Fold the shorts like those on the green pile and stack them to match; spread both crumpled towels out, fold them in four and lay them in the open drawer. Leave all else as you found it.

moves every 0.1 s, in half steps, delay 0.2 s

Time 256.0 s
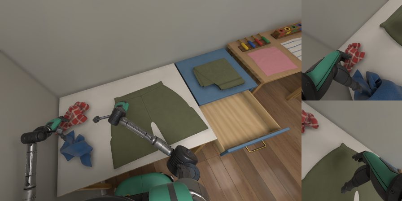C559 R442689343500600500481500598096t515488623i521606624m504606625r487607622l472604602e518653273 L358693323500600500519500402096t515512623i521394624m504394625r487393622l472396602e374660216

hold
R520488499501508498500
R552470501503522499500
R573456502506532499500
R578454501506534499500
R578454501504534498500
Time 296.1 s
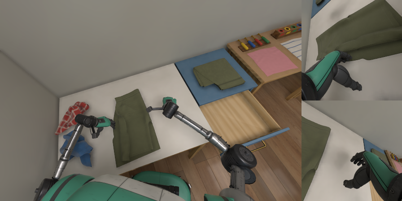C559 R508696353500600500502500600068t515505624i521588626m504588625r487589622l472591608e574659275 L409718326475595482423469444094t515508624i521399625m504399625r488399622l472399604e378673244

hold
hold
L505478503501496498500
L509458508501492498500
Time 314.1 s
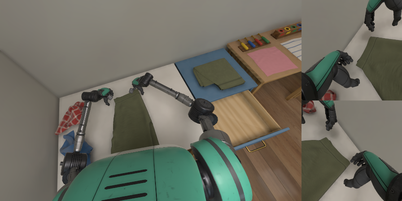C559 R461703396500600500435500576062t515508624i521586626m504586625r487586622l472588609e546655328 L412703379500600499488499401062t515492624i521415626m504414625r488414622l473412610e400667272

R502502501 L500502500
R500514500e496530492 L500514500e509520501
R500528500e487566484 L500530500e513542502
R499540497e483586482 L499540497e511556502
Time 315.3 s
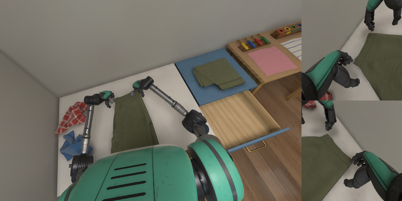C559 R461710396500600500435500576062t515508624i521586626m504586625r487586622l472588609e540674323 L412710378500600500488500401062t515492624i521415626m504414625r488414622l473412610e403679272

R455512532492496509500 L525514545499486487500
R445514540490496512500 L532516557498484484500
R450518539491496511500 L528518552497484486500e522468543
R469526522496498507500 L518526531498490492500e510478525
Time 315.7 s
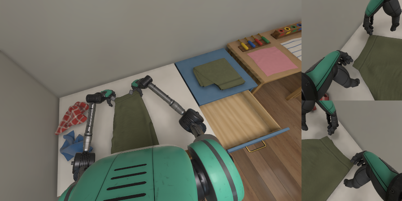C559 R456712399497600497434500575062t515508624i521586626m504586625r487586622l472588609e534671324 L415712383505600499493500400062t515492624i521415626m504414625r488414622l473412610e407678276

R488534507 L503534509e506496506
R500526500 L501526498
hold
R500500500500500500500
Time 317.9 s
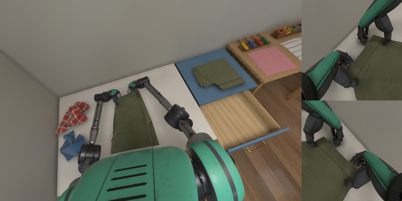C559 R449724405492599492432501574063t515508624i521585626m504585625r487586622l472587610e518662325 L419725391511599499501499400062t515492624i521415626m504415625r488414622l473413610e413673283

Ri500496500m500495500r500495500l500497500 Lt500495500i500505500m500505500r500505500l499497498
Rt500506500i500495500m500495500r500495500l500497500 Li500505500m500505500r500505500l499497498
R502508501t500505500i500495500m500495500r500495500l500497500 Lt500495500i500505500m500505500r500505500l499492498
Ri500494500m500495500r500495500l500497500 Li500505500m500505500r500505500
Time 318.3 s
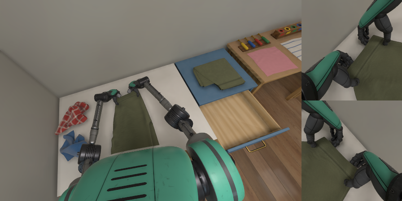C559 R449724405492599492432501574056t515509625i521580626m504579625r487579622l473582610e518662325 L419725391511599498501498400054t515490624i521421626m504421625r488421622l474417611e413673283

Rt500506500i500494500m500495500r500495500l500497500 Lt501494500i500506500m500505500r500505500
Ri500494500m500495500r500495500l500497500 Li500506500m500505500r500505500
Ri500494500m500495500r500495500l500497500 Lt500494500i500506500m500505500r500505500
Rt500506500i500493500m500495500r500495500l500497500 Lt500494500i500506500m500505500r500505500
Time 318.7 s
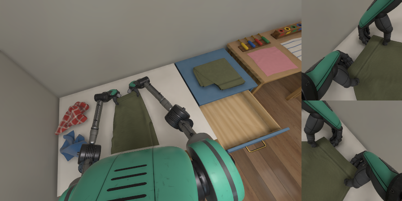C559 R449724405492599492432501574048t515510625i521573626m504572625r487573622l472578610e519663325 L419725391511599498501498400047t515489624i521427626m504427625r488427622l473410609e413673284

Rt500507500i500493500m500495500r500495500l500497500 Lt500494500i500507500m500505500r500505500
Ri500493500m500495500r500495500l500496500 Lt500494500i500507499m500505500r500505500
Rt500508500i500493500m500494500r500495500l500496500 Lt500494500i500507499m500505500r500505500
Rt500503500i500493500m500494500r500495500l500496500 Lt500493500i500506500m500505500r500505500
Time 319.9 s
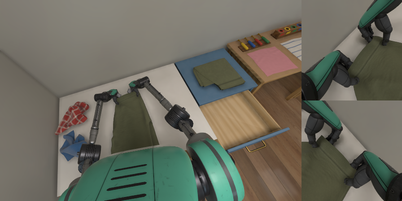C559 R449724405492599492432500574026t515511625i521550626m504554626r487554622l472562610e519663325 L419724391511599498501498400027t515487625i521447626m504444626r488446622l472410609e413673284

Rt501524497i499493497m500495497l501491499 Lt500494500i500501500m500502500
Rt503540490i498485493m501492495 Lt501478496i499508496m501504497l500501500
Rt504550482i497479488m501489493 Lt503462490i498517492m501508495
Rt503541483m501489495l500499500 Lt504455483i497522488m501512493l500502501
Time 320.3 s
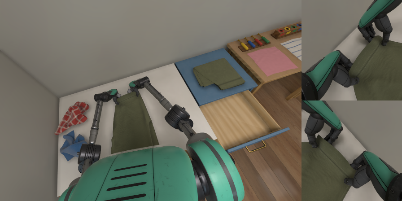C559 R449724405492599492432500574019t515514625i521546624m504549625r487548622l472553610e519663325 L419724391511599498501498400021t515487625i521451625m504450626r488452622l472409609e413673284

Rt503538483m500488495 Ll500503501
R502508501500500500500t503539483 Lt503466485m501511495
Rt503539482 Lt503465485m500512495l500501500
Rt503540482 Lt503464484
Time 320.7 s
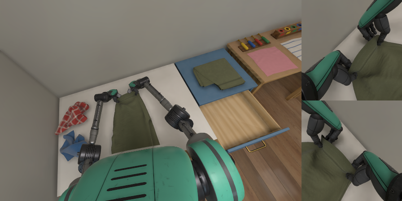C559 R449724405492599492432500574003t517528623i521545624m505546625r487547621l472549609e519663325 L419725391511599499501498400003t517471623i521454624m505453624r488453622l472412609e413673283

Lt503463484
R502506501 L497504501t503463483l500501500
R502496501m500490493 L498494499
R502486501 L498484496t503463483m501511493
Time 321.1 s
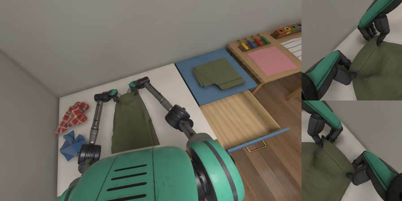C559 R449724405492599492432500573002t517529623i521546624m505546625r487547621l472549609e519663325 L419724391511599499501499400002t517470623i521453625m504454625r488453622l472413610e413673283

R503480499 L498478496l500501500
R503470495502500501500 L501468496503500499500
R506454487506502502500 L502452489508502503500
R508440481511504505500 L503440485511504505500
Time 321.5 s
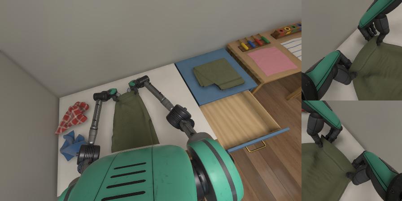C559 R449720405492599492432500574001t517530623i521547625m504545624r487547621l472549609e521664325 L419721391511599499501499400001t517470623i521452625m505454625r488453622l472415610e412674283

R508436477513504506500 L504436483513504506500l500501500
R508436477513504506500 L505436482513504506500
R509440475511504505500 L507440478511504505500
R511446472509504504500 L508444477511504505500
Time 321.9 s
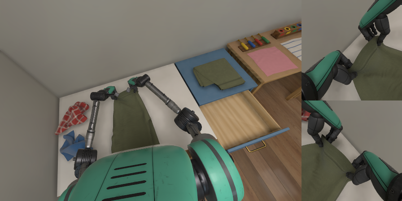C559 R450708401488599501434492575001t517530623i521547625m504545624r487547621l472549609e531670324 L420709388508599507498507400001t517470623i521452625m505454626r488453622l472416610e408676278

R511446472509502504500 L508444474512504503500
R510446471511502505500 L508444474511504505500
R510446471511504505500e531504496 L508446474511504505500
R509452475509502504500 L508452477509504504500
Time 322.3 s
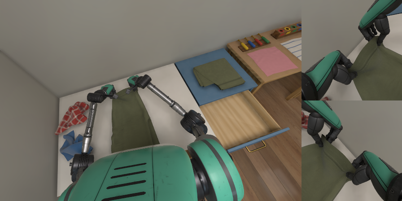C559 R452696396485598510437483576001t517530623i521548625m504545624r487547621l472549609e538674323 L421696383505599516495516401001t517469623i521452625m505454626r488453622l472416610e404679273

R505472484 L506472487
hold
R499500502500500500500 L499500502
hold
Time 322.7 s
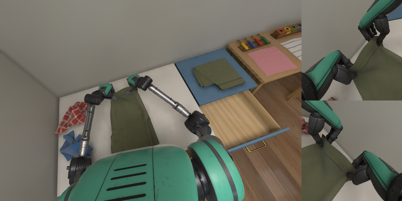C559 R454688392483597516438477575001t517531623i521548625m504545624r487547621l472549609e544675322 L423688379503598521493521403001t517469623i521452625m505454626r488453622l472416610e401679269

R500500500
hold
hold
L500498500
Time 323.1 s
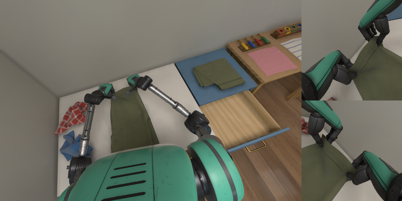C559 R453688392483597516438477575001t517531623i521548625m504545624r487547621l472549609e544675322 L422689380504598521493521402001t517469623i521452625m505454626r488453622l472416610e401679270

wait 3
R505474489506502502500 L503472488506500502500
R508448477509502504500 L507448478511500505500
R511436472511502505500 L509438472513502506500
R511438472511502505500 L509438472511502505500
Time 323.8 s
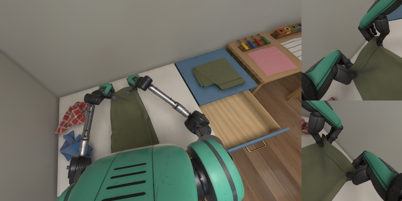C559 R454686391483597517439476575001t517531623i521548625m504545624r487547621l472549609e544675322 L423687379503597522493522403001t517469623i521452625m505454626r488453622l472416610e401679269

R509440472512502503500 L508438474511502505500
R509440472512502503500 L508438477511502505500
R510438473513502506500 L509440475511502505500
R510438473513502506500 L510440473511502505500
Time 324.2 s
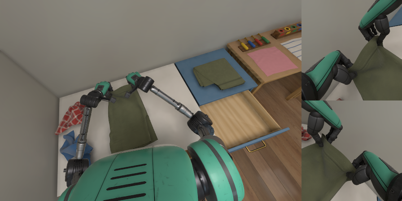C559 R456673385480594526441467574001t517531623i521548625m504545624r487547621l472549609e547675321 L424673374500595531491531405001t517469623i521451625m505454626r488453622l472416610e398679267

R510440473511500505500 L509440475513502506500
R510440473511500505500 L506438476514502504500
R506440476513500502500t503537482 L505440477513502502500
R504438479514500500500 L504444479513500502500
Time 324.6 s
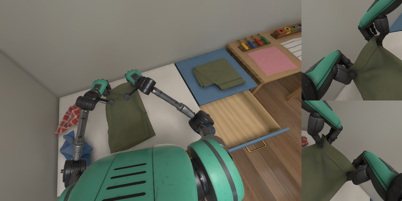C559 R458660380477591535443458571001t517531623i521548625m504545624r487547621l472549609e549674322 L426661369497592540488539409001t517469623i521451625m505454626r488453622l472416610e396677267

R503440481514500500500 L504446479514498500500
R503440481514500500500 L506444480514500500500
R503440481514500500500 L505444482514500500500
R503438481514500500500 L503444481514500500500
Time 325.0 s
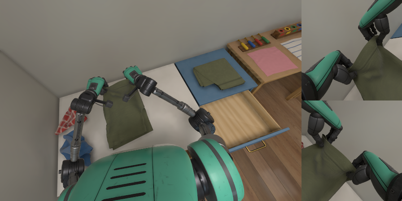C559 R459647376476586544444450566000t518531623i521549625m504545624r487547621l472549609e549672324 L427648364496587549488548413001t517468623i521451625m505453626r488453622l472416610e395676267

R503440481514500500500 L503446481514500500500
R505440482514500500500e496472517 L503446481514500500500
R502438487514498500500 L502446487514498500500
R497440493511498498500 L497446493513498499500
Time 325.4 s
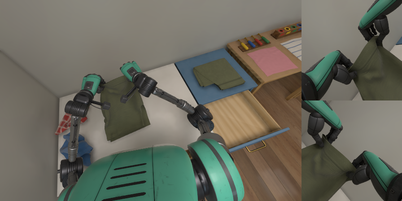C559 R459634372476581553443444560000t518532623i521549625m504545625r487547621l472549609e547667327 L428636361496581558488557419001t517468623i521451625m505453626r488453622l472416610e394675267

R497442498511500498500 L497448498511500498500
R494442498511500498500 L497448498511500498500
R495440497511498498500 L497448498511498498500
R498444496511498498500 L498452496509498497500
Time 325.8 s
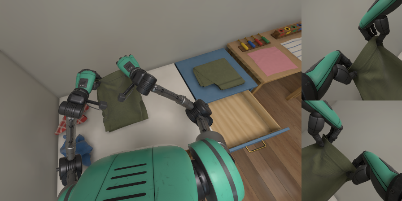C559 R459621370477576560442439555000t518532623i521549625m504545625r487547621l472549609e544660331 L428625359497576565489565425001t517468623i521451625m505453626r488453622l472416610e393672270

R499464497 L499470497507500497500
R500486500503500499500 L499488497503500499500
R500498500
hold
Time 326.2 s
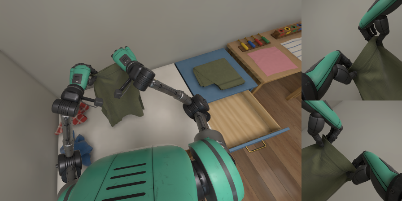C559 R458611370477573565441437550000t518532623i521549625m504545625r487547621l472549609e541654333 L427616359498571570491570429001t517468623i521451625m505453626r488453622l472416610e394669274

hold
R501494498 L501494498e495494497
R502480497e488492492 L502480497502500501500e493480496
R502462497e478484486 L501464496e498464492
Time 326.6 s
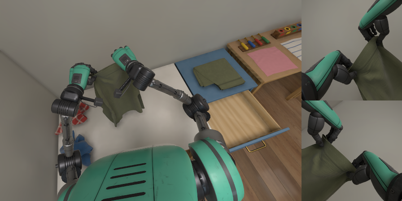C559 R458611370477572565441437550000t518532623i521549625m504545625r487547621l472549609e540654333 L427615359498571570491570429001t517468623i521451625m505453626r488453622l472416610e394669274

R501456496e477478480 L501458496e502456489
R501462498e483480479 L501464498e502458489
R500480500e485494483 L499480502e501474491
R501496503e488506490
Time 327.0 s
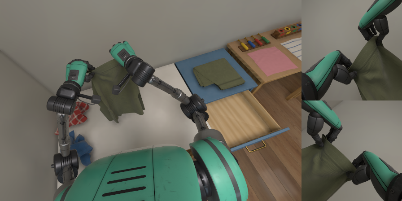C559 R458604370477572565441437550000t518532623i521549625m504545625r487547621l472549609e537650331 L427609359497571571490570429001t517468623i521451625m505453626r488453622l472416610e393662272

hold
R499500502
L501496498
hold
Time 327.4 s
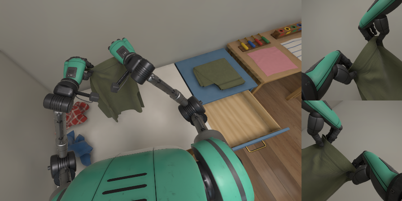C559 R458602370477573565441437550000t518532623i521549625m504545625r487547621l472549609e534650329 L427607359497571570490570429001t517468623i521451625m505453626r488453622l472416610e393659271

L502498497500500500500
hold
hold
hold
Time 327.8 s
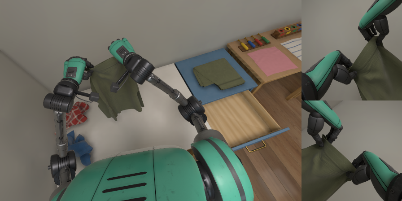C559 R458602370477572565441437550000t518532623i521549625m504545625r487547621l472549609e534650329 L427607359497571570490570429001t517468623i521451625m505453626r488453622l472416610e393659271

hold
hold
hold
hold
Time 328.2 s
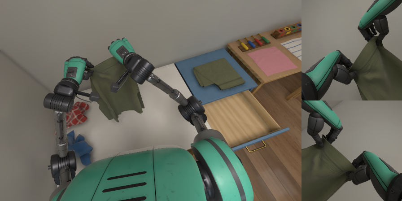C559 R458602370477572565441437550000t518532623i521549625m504545625r487547621l472549609e534650329 L427607359497571570491570429001t517468623i521451625m505453626r488453622l472416610e393659271

hold
hold
hold
hold
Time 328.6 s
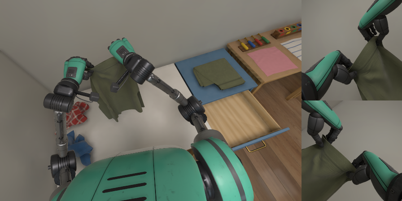C559 R458602370477572565441437550000t518532623i521549625m504545625r487547621l472549609e534650329 L427607359497571570491570429001t517468623i521451625m505453626r488453622l472416610e393659271

hold
hold
hold
hold
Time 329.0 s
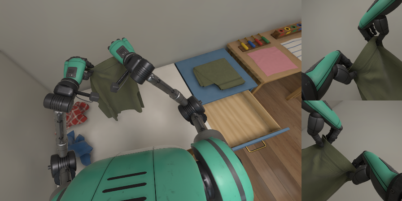C559 R458602370477572565441437550000t518532623i521549625m504545625r487547621l472549609e534650329 L427607359497571570491570429001t517468623i521451625m505453626r488453622l472416610e393659271

hold
hold
hold
hold
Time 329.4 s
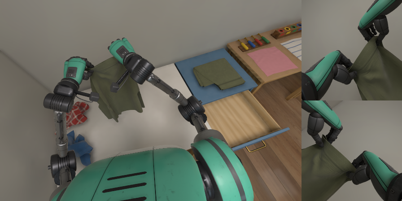C559 R458602370477572565441437550000t518532623i521549625m504545625r487547621l472549609e534650329 L427607359497571570491570429001t517468623i521451625m505453626r488453622l472416610e393659271

hold
hold
hold
hold
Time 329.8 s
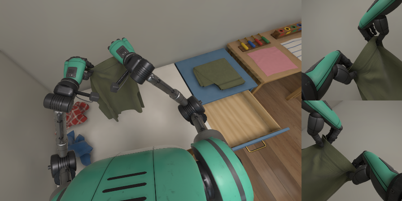C559 R458602370477572565441437550000t518532623i521549625m504545625r487547621l472549609e534650329 L427607359497571570491570429001t517468623i521451625m505453626r488453622l472416610e393659271

hold
hold
hold
hold
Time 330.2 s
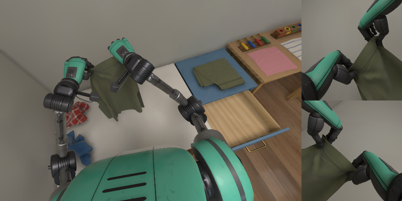C559 R458602370477572565441437550000t518532623i521549625m504545625r487547621l472549609e534650329 L427607359497571570491570429001t517468623i521451625m505453626r488453622l472416610e393659271

hold
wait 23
B496497500
B489490501
B480483501
